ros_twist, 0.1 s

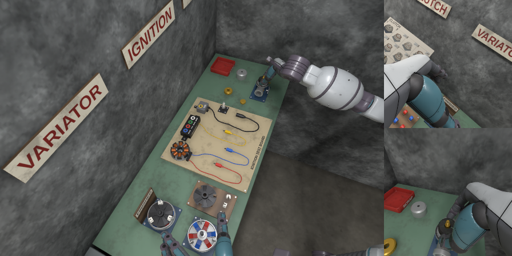R 419 -777 103, 44 -11 -89, -27 -96 -1, 21, tips 21 30 153, 22 89 155, 9 54 84. L 597 5 315, 47 -75 -47, -86 -52 -3, 119, tips 21 13 152, 30 -130 154, 6 -130 154. Base. Camera 537 133 921, 17 -56 -81, -98 -20 -7

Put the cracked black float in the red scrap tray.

right_twist: {linear: {x: -0.001, y: -0.002, z: 0.074}, angular: {x: 0.00, y: 0.00, z: 0.00}}
right_gripper: {position: 0.007}
right_thumb: {thumb_x: 0.000, thumb_y: 0.000, thumb_z: 0.000}
right_index: {index_x: 0.000, index_y: 0.000, index_z: 0.000}
right_middle: {middle_x: 0.000, middle_y: -0.001, middle_z: -0.013}
left_twist: {linear: {x: 0.000, y: 0.000, z: 0.000}, angular: {x: 0.00, y: 0.00, z: 0.00}}
left_gripper: {position: 0.119}
left_thumb: {thumb_x: 0.000, thumb_y: 0.000, thumb_z: 0.000}
left_index: {index_x: 0.000, index_y: 0.000, index_z: 0.000}
left_middle: {middle_x: 0.000, middle_y: 0.000, middle_z: 0.000}
cmd_vel: {linear: {x: 0.000, y: 0.000}, angular: {z: 0.00}}
